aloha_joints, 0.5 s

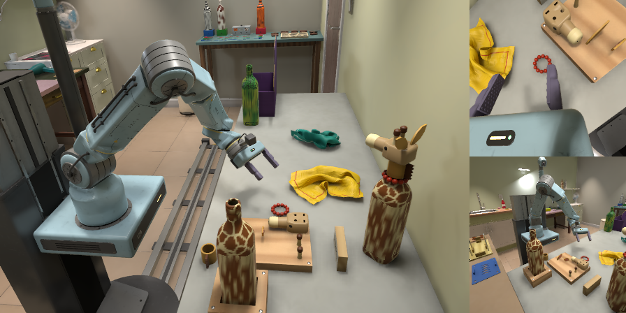R joints 18 45 57 131 -137 93 -63, 533 79 130, 67 -42 -61, -53 -85 0, 72. Torso joints 437. Camera 603 -761 666, -14 86 -49, 99 13 -6
[0.318, 0.782, 0.992, 2.283, -2.396, 1.618, -1.106, 1.00, 0.437]

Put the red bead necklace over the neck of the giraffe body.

[0.310, 0.804, 0.981, 2.270, -2.423, 1.596, -1.110, 1.00, 0.437]
